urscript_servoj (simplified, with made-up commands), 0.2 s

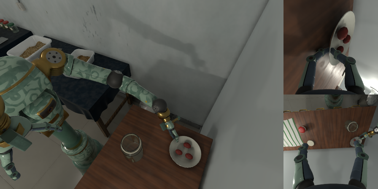R joints 147 12 -132 56 -33 105 120, 397 -101 421, 0 0 -100, 0 100 0, 83, tips 0 -50 96, 0 49 97. L joints 52 32 -47 53 -102 39 -32, 592 203 17, 68 -39 -62, 54 -30 79, 0, tips 0 3 95, 0 -4 95. Torso joints 747. Camera 629 -81 699, -35 51 -79, 87 49 -7
right: servoj([2.5741, 0.2179, -2.3073, 0.9826, -0.5726, 1.8408, 2.0945])
right: rq_move(0)
right: set_thumb([0.000, -0.050, 0.096])
right: set_index([0.000, 0.049, 0.097])
left: servoj([0.9152, 0.5548, -0.8157, 0.9317, -1.7881, 0.6747, -0.5535])
left: rq_move(255)
left: set_thumb([0.000, 0.003, 0.095])
left: set_index([0.000, -0.004, 0.095])
set_torso([0.747])

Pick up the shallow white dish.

right: servoj([2.5759, 0.2190, -2.3071, 0.9854, -0.5724, 1.8402, 2.0956])
left: servoj([0.9214, 0.5707, -0.8210, 0.9637, -1.8023, 0.6860, -0.5192])
left: set_thumb([0.000, -0.025, 0.063])
left: set_index([0.000, 0.030, 0.042])
